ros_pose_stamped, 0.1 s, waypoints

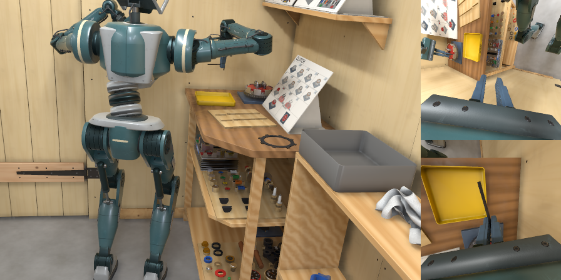R 434 -343 1014, 25 8 -96, 88 38 26, 4. L 326 73 1102, 7 -62 -78, -9 77 -63, 22. Base. Camera -1669 -475 1388, 93 7 -35, 10 -99 7
right_pose: {position: {x: 0.4336, y: -0.3431, z: 1.0140}, orientation: {x: 0.545, y: 0.828, z: 0.104, w: 0.085}}
right_gripper: {position: 0.0040}
left_pose: {position: {x: 0.3255, y: 0.0730, z: 1.1022}, orientation: {x: -0.053, y: 0.942, z: -0.332, w: 0.018}}
left_gripper: {position: 0.0216}
base: {forward: 0.0000, left: 0.0000, turn_left: 0.000}

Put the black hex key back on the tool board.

right_pose: {position: {x: 0.4184, y: -0.2537, z: 1.0281}, orientation: {x: 0.407, y: 0.891, z: 0.176, w: 0.090}}
right_gripper: {position: 0.0005}
left_pose: {position: {x: 0.3277, y: 0.0384, z: 1.1111}, orientation: {x: -0.005, y: 0.926, z: -0.376, w: 0.003}}
base: {forward: -0.0004, left: -0.0001, turn_left: 0.000}
